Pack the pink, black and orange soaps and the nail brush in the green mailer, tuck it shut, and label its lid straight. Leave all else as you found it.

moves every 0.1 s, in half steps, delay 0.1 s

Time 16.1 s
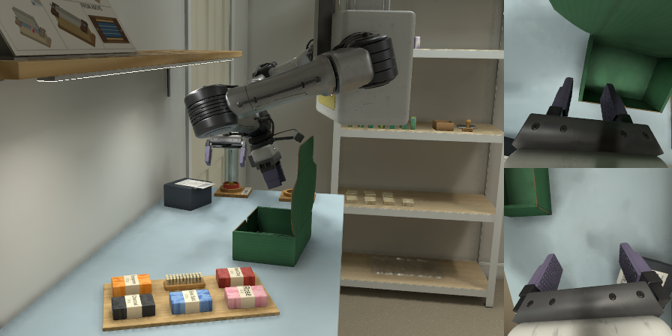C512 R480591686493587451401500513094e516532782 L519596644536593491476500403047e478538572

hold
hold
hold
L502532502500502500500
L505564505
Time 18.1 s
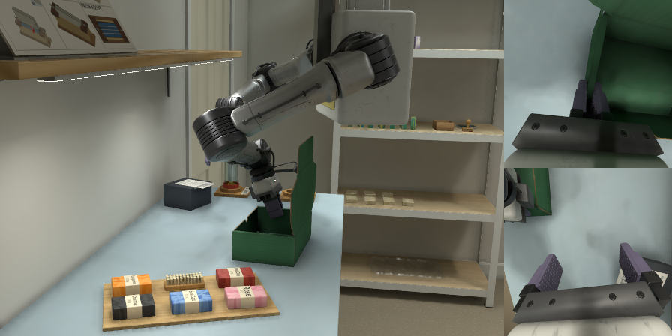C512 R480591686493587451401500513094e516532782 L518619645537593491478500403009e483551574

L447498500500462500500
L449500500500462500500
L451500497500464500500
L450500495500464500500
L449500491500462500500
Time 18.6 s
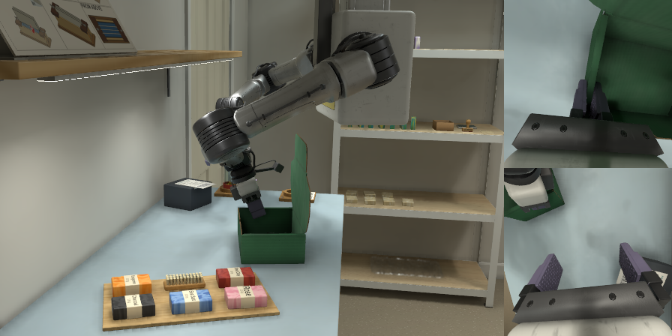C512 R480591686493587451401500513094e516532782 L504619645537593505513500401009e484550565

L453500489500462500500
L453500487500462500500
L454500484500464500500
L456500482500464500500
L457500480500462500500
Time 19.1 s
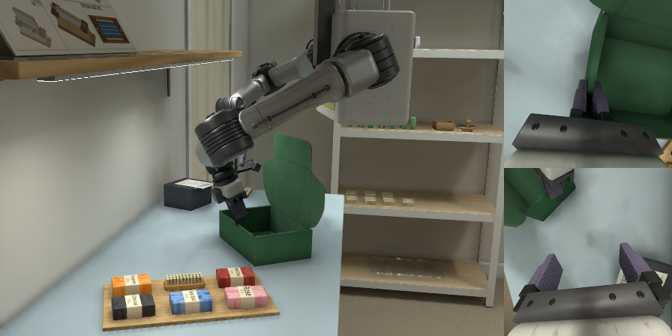C512 R480591686493587451401500513094e516532782 L491619641533593518547500412009e487550556

L459500479500462500500
L461500477500464500500
L463500475500464500500
L464500472500464500500
L468500470500464500500
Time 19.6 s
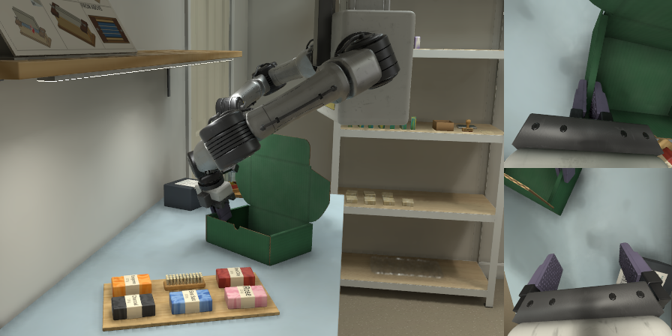C512 R480591686493587451401500513094e516532782 L480619634525593528575500434009e490550547

L470500469500462500500e512492467
L472500469500462500500
L474498468498464500500
L478498468500464500500
L480500467500464500500
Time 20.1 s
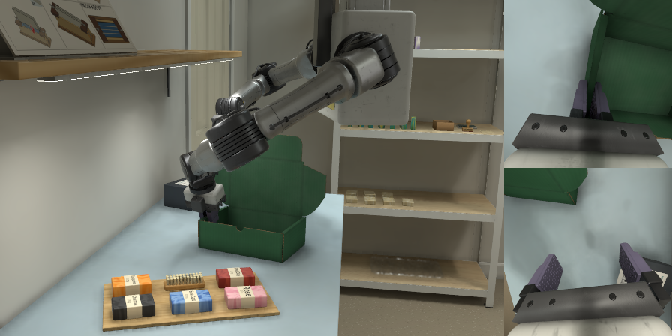C512 R480591686493587451401500513094e516532782 L473619625514593535593500464009e495548538

L483500465500462500500
L483500465500462500500
L487500466500464500500
L489500465500464500500
L492500467500464500500
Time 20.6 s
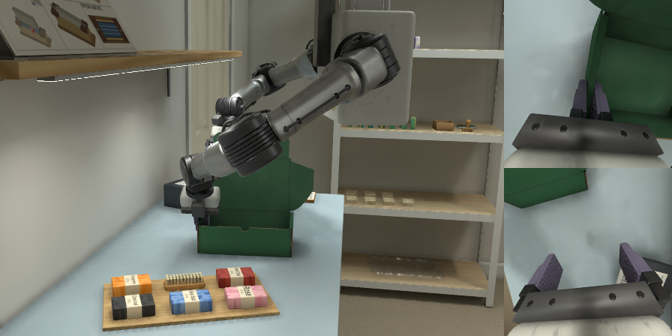C512 R480591686493587451401500513094e516532782 L469619616501593537600500499009e501549529

L496500468500464500500
L498500468500462500500
L500500467500462500500
L502500469500464500500
L507500470500464500500
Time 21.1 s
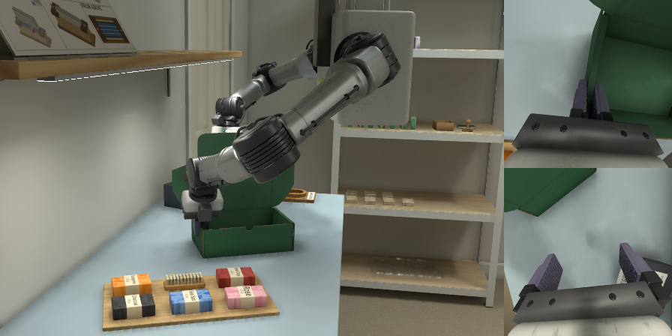C512 R480591686493587451401500513094e516532782 L468619607488593535594500534009e509550521

L509500472500464500500
L509500474500462500500e525504481
L510500476500462500500
L512500475498464500500
L516500479500464500500
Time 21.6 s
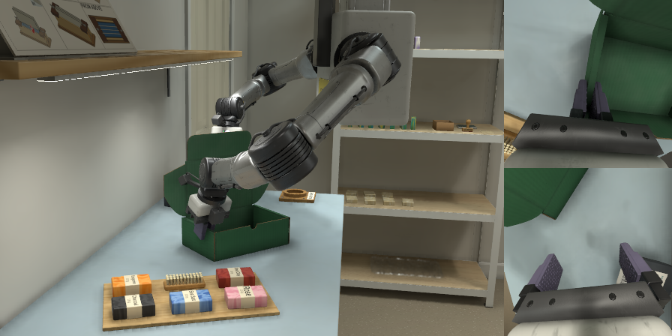C512 R480591686493587451401500513094e516532782 L471619600476593528576500564009e517552516

L517500481500462500500
L519500484500462500500
L520500486500464500500
L520500488500464500500
L520500490500462500500
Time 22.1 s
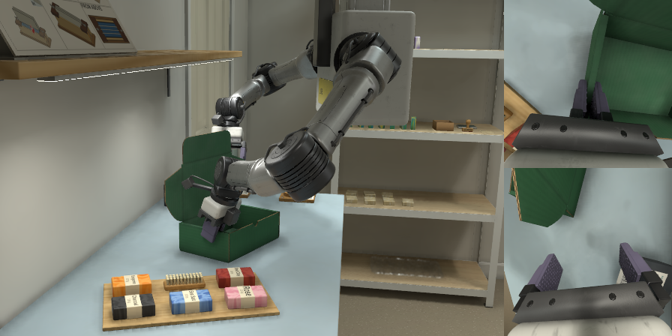C512 R480591686493587451401500513094e516532782 L476619595467593518549500587009e524557514

L523500494500462500500e513516504
L524500496500464500500
L524500497500464500500
L522500500500466500528
L513500502498478500500
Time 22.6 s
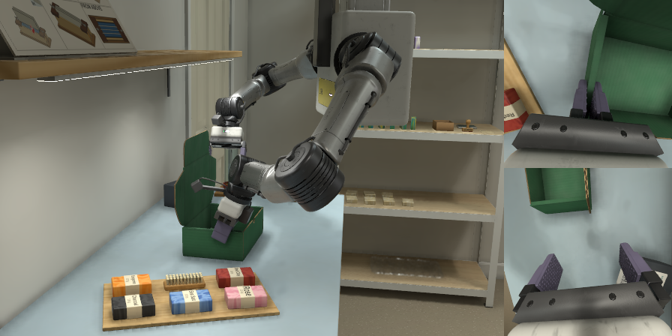C512 R480591686493587451401500513094e516532782 L483619594463593506516500599009e528562516

hold
L500500500500500500500
hold
hold
hold
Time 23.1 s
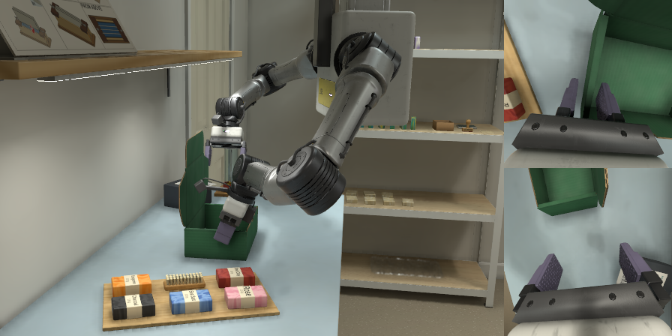C512 R480591686493587451401500513094e516532782 L483619594463593505513500599037e528563516

hold
hold
hold
L504462499
L507424497500500500540
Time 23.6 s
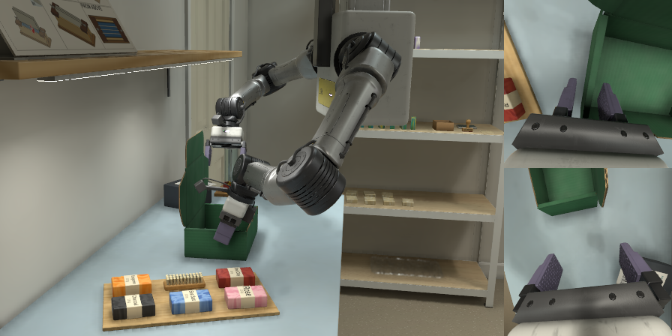C512 R480591686493587451401500513094e516532782 L484616594463593505513500599037e528562516

L503412483500498500540
L498420470500494500540e496454470
L489442443500490502540e516444458
L482464418498486502540
L490482402499484504532
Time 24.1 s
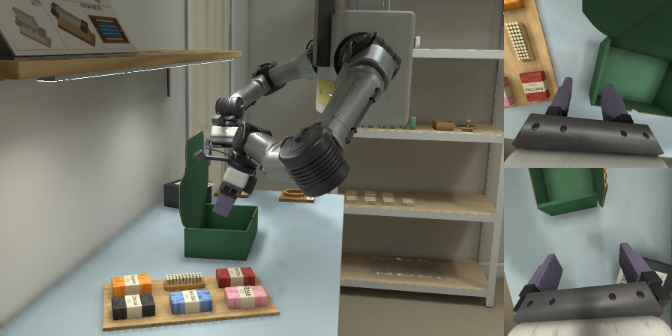C512 R480591686493587451401500513094e516532782 L482597582462592502506500600057e531549506

L501494398501484504500
L515506399500486502500
L526514403500488502500
L533518408499490504500
L537520407498490502500
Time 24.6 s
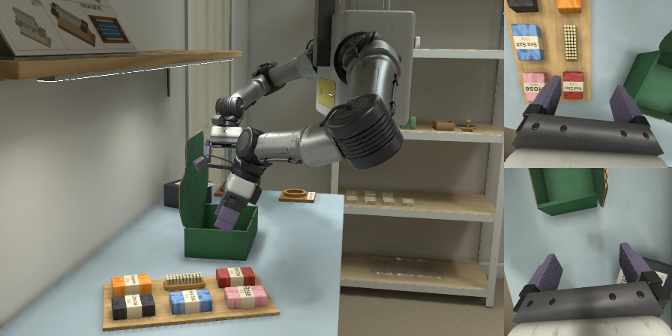C512 R480591686493587451401500513094e516532782 L487599555459591497493500600080e552533494

L539522407500490502500
L538522409500490502500
L538522411500490502500
L534520420500492502500
L523512449
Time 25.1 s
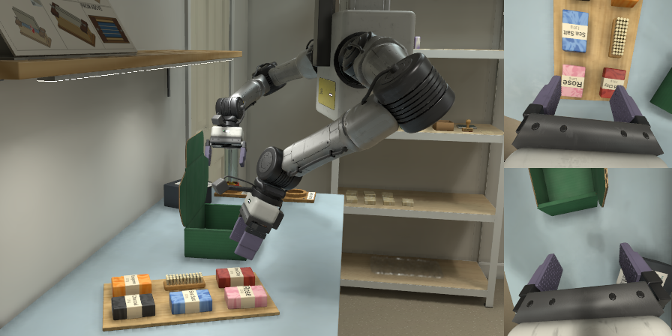C512 R480591686493587451401500513094e516532782 L497605531457590494484500599080e568517490

L510506480498498500500
L502502498
L500500500500498500500
hold
hold
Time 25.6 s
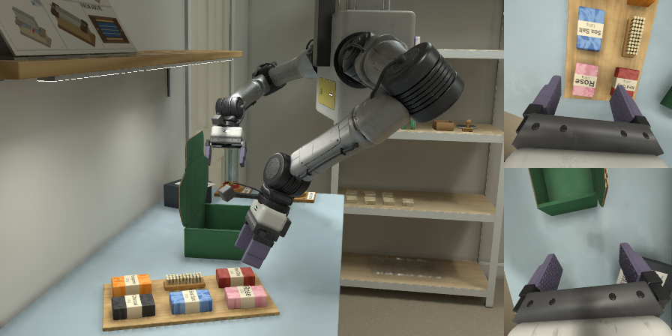C512 R480591686493587451401500513094e516532782 L498605528457590492483500599080e569516490

hold
L498530500
L498562498
L498574500
L500568498500498500500
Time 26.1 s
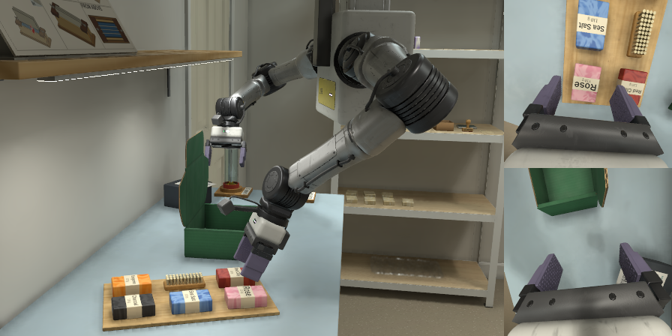C512 R480591686493587451401500513094e516532782 L498616528457590493483500599080e566523490

L500558498
L500546500
L500528500
L500514500
hold
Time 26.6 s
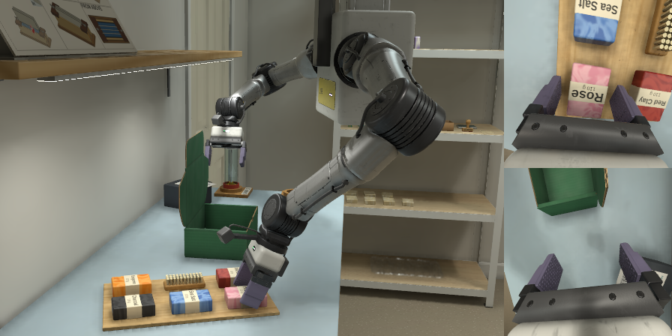C512 R480591686493587451401500513094e516532782 L498627528457590492482500598080e563530492

hold
hold
L500500498500500500460
L500500500500500500460
L500500500500500500460
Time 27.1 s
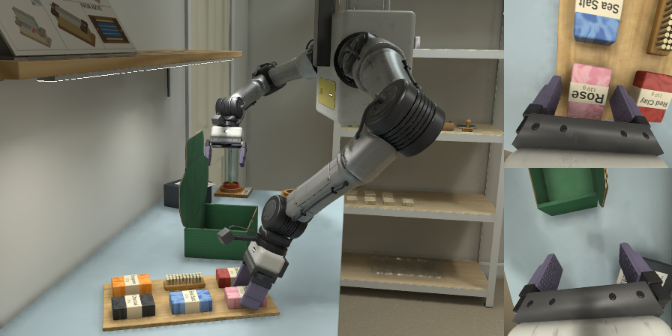C512 R480591686493587451401500513094e516532782 L498627528457590492482500598080e563530492

hold
hold
L500500500500500500460
L500500500500500500460
L500500500500500500460
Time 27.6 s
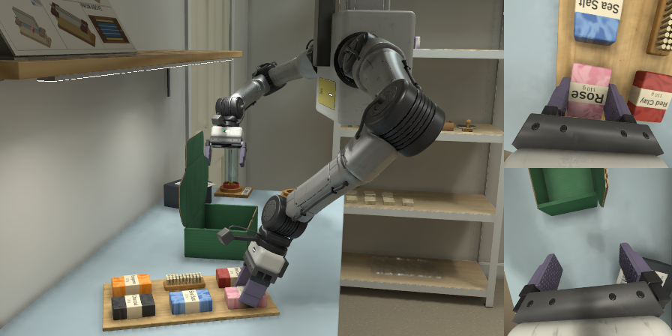C512 R480591686493587451401500513094e516532782 L498627528457590492482500598055e563530492

L500498500500500500490
L500498500500500500490
L500480500500500500490
L498446500
L492426514500502500500
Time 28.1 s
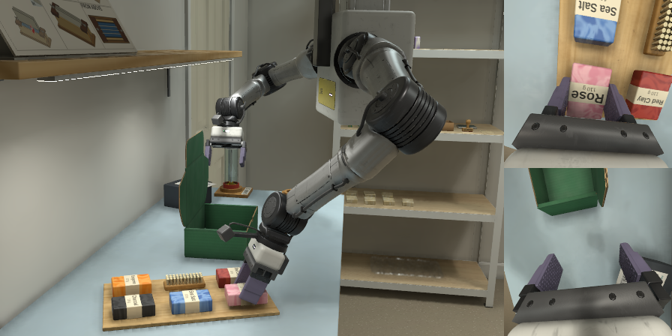C512 R480591686493587451401500513094e516532782 L498621528457590492482500598054e565527491

L485426539500504500500
L474438566500506500500
L467452582500508500500
L462460589500510500500e451542511
L461464593500510500500
